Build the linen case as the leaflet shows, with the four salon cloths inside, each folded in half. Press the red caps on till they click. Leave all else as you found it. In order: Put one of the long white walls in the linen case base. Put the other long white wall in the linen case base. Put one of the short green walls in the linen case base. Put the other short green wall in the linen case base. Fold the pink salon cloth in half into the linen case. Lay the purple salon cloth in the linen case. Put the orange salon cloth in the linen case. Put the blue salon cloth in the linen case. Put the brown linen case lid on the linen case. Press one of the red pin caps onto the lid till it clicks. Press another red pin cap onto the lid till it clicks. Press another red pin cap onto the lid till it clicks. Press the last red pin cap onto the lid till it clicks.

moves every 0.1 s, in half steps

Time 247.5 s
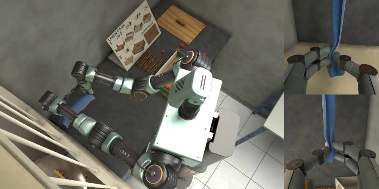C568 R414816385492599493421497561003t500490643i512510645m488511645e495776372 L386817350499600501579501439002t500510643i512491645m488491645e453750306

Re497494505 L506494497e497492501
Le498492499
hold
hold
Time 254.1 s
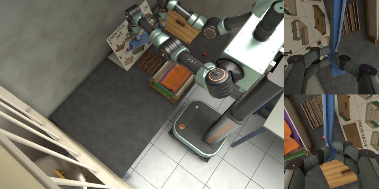C568 R519816500490599496445498583002t500490643i512509645m488511644e592775462 L481817477499600501556502417001t500509643i512491645m488491644e531750413

R504500497500496500500 L510500489501496498500
R504504497498492499500 L515502483501490498500
R506508497496488498500 L521508473500484496500
R506510497496486498500 L526508468501480494500
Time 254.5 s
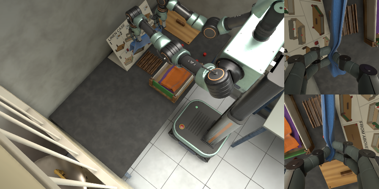C568 R520817500491599495441499581002t500490643i512509645m488510644e592775463 L483817475501600502561501421001t500509643i512491645m488491644e534757411

R507512495496484498500 L528512463501476494500
R505512496496482498500 L528512463501476494500
R505510496496482498500 L527512465501478494500
R506510497496482500500 L526512466502478492500
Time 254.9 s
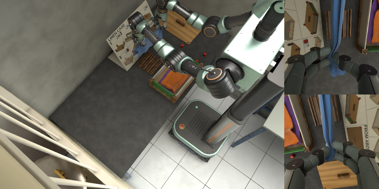C568 R520820499494599491432502573002t500490643i512509645m488510644e592775464 L489820468505600504573499432001t500509643i512491645m488491645e540768406

R511512492496486500500 L526512466502478492500i500516493
R514514489493490501500 L528514467503480490500
R523516482489498503500 L530516468506484489500
R532518478487506504500 L533518467507486486500
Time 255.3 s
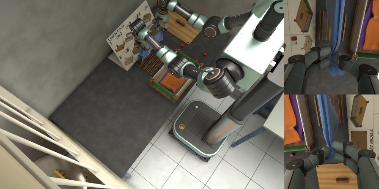C568 R523823497493599485427505568002t500490643i512509645m488510644e594777464 L495824462511599507582495443001t500509643i512491645m488491645e544776401

R539522473484510505500 L534520468508488484500
R539520473484512505500 L534520468508488484500i500516492
R539520473482512504500 L534520468507488486500
R539518473483510502500 L534518470507490486500
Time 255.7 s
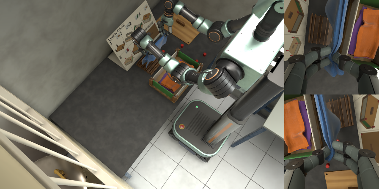C568 R530828492489596475432511572002t500490643i512509645m488510644e602784462 L502828456520597514586490450001t500509643i512491645m488491644e548783394

R539518473486508502500 L534518470505492487500
R539516473487508500500m500485494 L534516468502492488500
R539516473486508497500 L534516468500492487500
R539514473486508497500 L534514468500494487500
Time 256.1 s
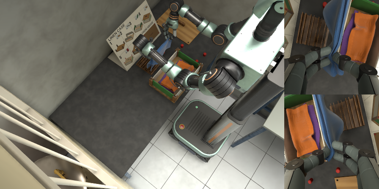C568 R536831487487594467435517574002t500490643i512509645m488510644e609788460 L508831451527595518587484454001t500509643i512491645m488491644e552788388

R537514472488506498500 L534514470502494488500
R537512472491506500500 L534512470503494490500
R535508475493506501500t500521489 L531508471502494492500
R535506475493506501500 L530506473501496494500
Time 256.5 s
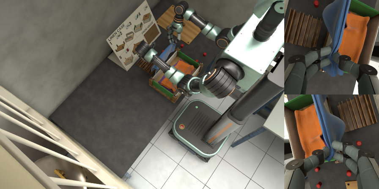C568 R543834481486591461438523575002t500490643i512508645m488510644e616792456 L515834445533592520588478458001t500509643i512491645m488491644e557792382

R534506477493504501500 L531506475503496495500
R533506476495504502500i500483492 L529506475503496495500
R532506478495506502500t500521488m500485493 L530508473503496495500
R533508476495506502500 L530508473503496495500
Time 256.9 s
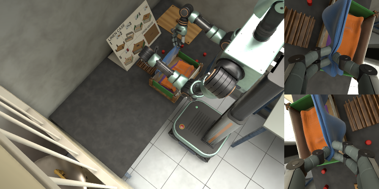C568 R550836476483589457441526576002t500490644i512508645m488510644e622795453 L522836440536590523588475460001t500509643i512492645m488491644e562795377

R528510481 L525510477
R522512484497502501500 L518512482502498496500
R514514491498502499500 L509514491501498498500
R509518496 L505520496
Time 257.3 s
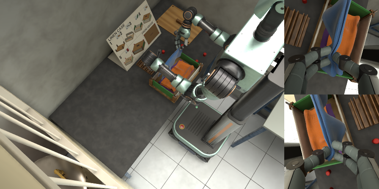C568 R554838473482588456442527577001t500490644i512508645m488510644e627797450 L526838436538589525588473461001t500509643i512492645m488491644e566797373

R503520499501500498500 L501520498499500502500
R503520499503500499500 L501520498
R500518500 L498520499498500504500
R498518504503502499500 L495520502
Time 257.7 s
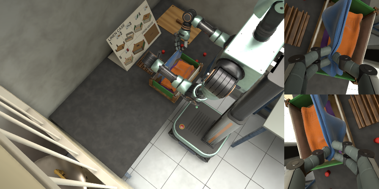C568 R554843472483588456442527577001t500490644i512508645m488510644e627797449 L526843436537590524589474462001t500509643i512492645m488491644e567797372

R495518506504502497500 L493518505
R495518506505502498500 L493518505499500502500
R495518506 L490518506
R495518506 L491518504501498503500
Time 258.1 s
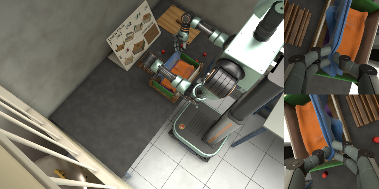C568 R553847473483589458443526578001t500490644i512508645m488510644e626797449 L525847437536590524589474462001t500509643i512492645m488491644e565796373

R496514507503500499500 L494514503
R497508505 L497510501499500502500
L497504501
R502500501
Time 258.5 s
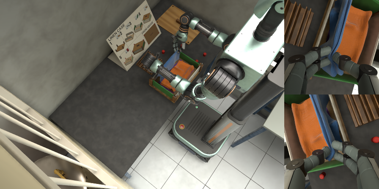C568 R552849474484590459443525578001t500490644i512508645m488510644e625796450 L524849438535591524589475462001t500509643i512492645m488491644e565796374

hold
hold
hold
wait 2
R502502501503500499500 L499502502502502501500
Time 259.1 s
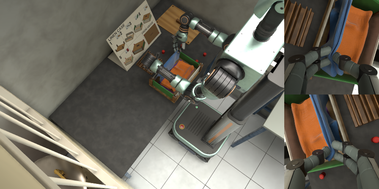C568 R552849474484590459443525578001t500490644i512508645m488510644e625796450 L523849438535591524589475462001t500509643i512492645m488491644e565796374

R501506503 L496506503
R502512505504498500500 L495512504501504503500
R502514505504496502500 L495516506503506504500
R505516503504496502500 L501516503504506502500
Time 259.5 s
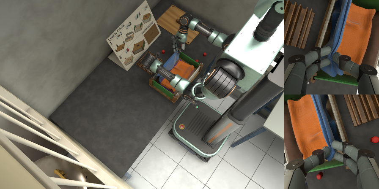C568 R551852475484591461442523578001t500490644i512508645m488510644e625796450 L523852439534591524589477460001t500509643i512492645m488491644e564796374

R510516498502496501500 L505514496504506502500
R514512491 L510510489
R518504487499498502500 L514506487502502501500
R521500486 L517502484
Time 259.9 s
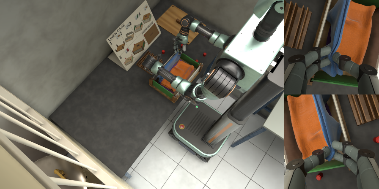C568 R554854473484590461440522577001t500490644i512508645m488510644e627797449 L525854438535590525588478457001t500509643i512491645m488491644e566797373

R521500486501498503500 L517502484503502499500
R520502488 L517502484
R518502487499498502500 L515502485
R518502487 L516502486503502499500
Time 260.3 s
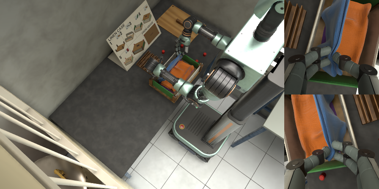C568 R557855471483590460438522576001t500490644i512508645m488510644e630798446 L528855435535590525587478456001t500509643i512491645m488491644e569798370

R520502488499496502500 L517504484503504499500
R521502486499496502500 L517504484503506499500
R521504486499496502500 L516504486
R520504488499496502500 L516502486502504501500
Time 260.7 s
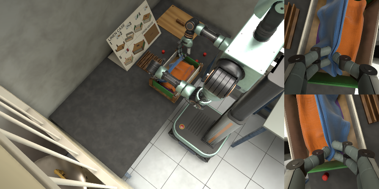C568 R561856468483590459436522574002t500490644i512508645m488510644e634798444 L532856432537589526586478453001t500509643i512491645m488492644e572798368

R518504487499494502500 L515502485502506501500
R514502489 L514504487
R514500491 L509502491501504498500
R509500496500498500500
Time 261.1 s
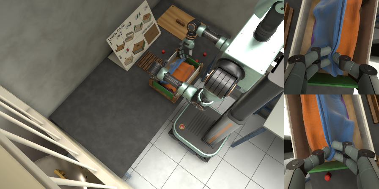C568 R563857466483589458435522572002t500490644i512508645m488509644e636799442 L534857430538589525584478451001t500509643i512491645m488492644e574799366

hold
R502498501
hold
hold
R505498498 L502500496
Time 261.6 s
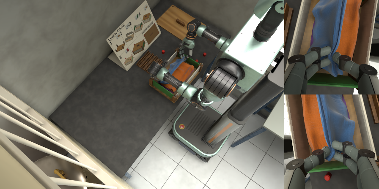C568 R563857466484589458434522572002t500490644i512508645m488509644e636799442 L534857430538589525584478451001t500509643i512491645m488492644e574799366

R509502496500498500500 L505502494502502501500
R511504492499496502500 L510506489502506501500
R514506491499494502500 L513508489502506501500
R516508490499492502500 L513508489502508501500
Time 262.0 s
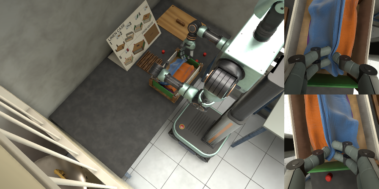C568 R565858464484589457432522570002t500490644i512508645m488509644e637799441 L537858428539589525583479448001t500509643i512491645m488492644e576799365

R517510489500492500500 L513508489502508501500
R517510489500492500500 L514510487500508500500
R515508488500494500500 L514510487501508498500
R514508489499492502500 L513510489501508498500
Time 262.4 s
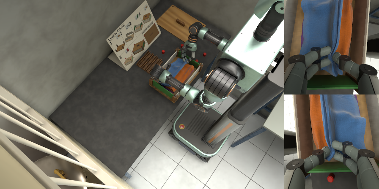C568 R568861462486589456428522566001t500490644i512508645m488509644e639799440 L539860426541588523580478443000t500509643i512491645m488492644e577799363

R514510489499492502500 L513510489502508501500
R515512492500492500500 L513512489500508500500
R515512492500492500500 L512512490500508500500
R514512491499490502500 L512514490500510500500
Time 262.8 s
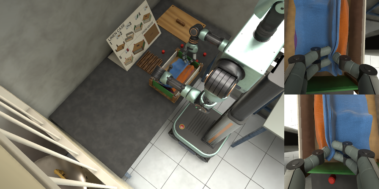C568 R571863460488588455424522562001t500490644i512508645m488509644e640799439 L542863424542588521577478439000t500509643i512491645m488492644e579799363

R514514491497490501500 L512514490500510500500
R514514491498492499500 L513514489500510500500
R514512491498492499500 L510514489500510500500
R512514490499490502500 L510514489501510498500
